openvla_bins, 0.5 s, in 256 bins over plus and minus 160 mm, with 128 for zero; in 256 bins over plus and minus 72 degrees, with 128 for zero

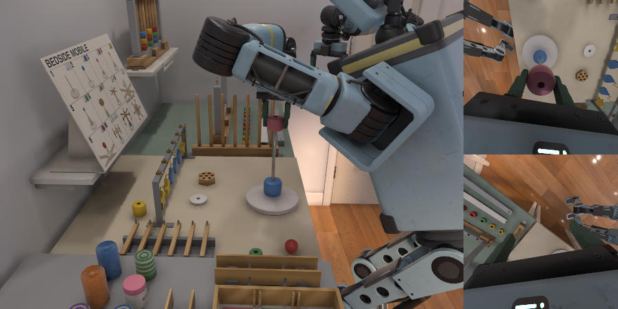R 360 -300 1382, 1 90 43, 76 28 -58, 110. L 129 -93 1077, -1 93 37, -95 -12 28, 49. Base. Camera 653, -1 -90 -43

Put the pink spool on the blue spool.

128 128 128 128 128 128 255 128 158 143 113 126 132 109 128 128 128
